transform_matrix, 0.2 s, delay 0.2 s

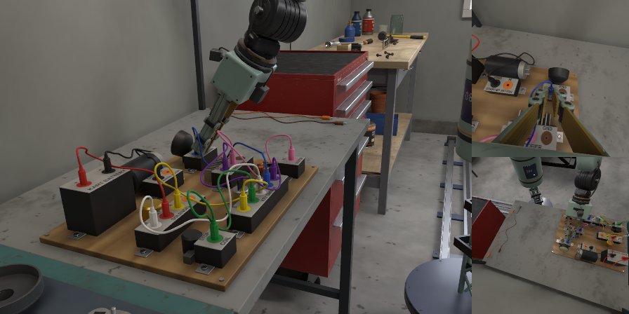R 903 50 75, 45 -35 -83, -60 -80 1, 11. Base. Camera 1008 1030 397, -17 -92 -34, -98 20 -5
matrix: 0.662 -0.602 0.445 0.903 -0.492 -0.798 -0.348 0.050 0.565 0.011 -0.825 0.075; gripper: 0.011
base: 0.000 0.000 0.000

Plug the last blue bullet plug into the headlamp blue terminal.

matrix: 0.668 -0.602 0.438 0.903 -0.497 -0.798 -0.340 0.050 0.555 0.010 -0.832 0.075; gripper: 0.022
